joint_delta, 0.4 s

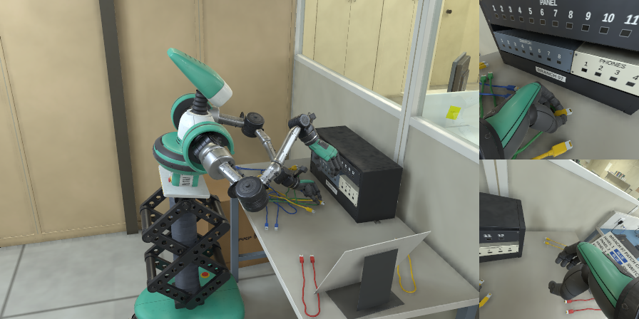R joints 54 71 -18 123 -123 102 -106, 486 -343 1051, 13 15 -98, 77 -64 0, 40, tips 15 19 124, 21 74 125, 4 74 125, -13 75 122, -28 77 109. L joints 88 -1 -111 82 -154 79 -18, 561 -134 793, 47 -44 -76, -71 -71 -3, 1, tips 16 -35 124, 16 -58 125, 7 -45 63, -10 -43 56, -22 -41 51. Torso joints 210. Base. Camera -201 -1743 1776, 22 89 -41, 97 -24 0

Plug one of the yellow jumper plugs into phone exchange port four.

R497501500500500498501500t500500500i500500499r500500500l500500500 L441491530453455515494499t502477491i504521491m500500500r500500500l500500500 T501 B500500500
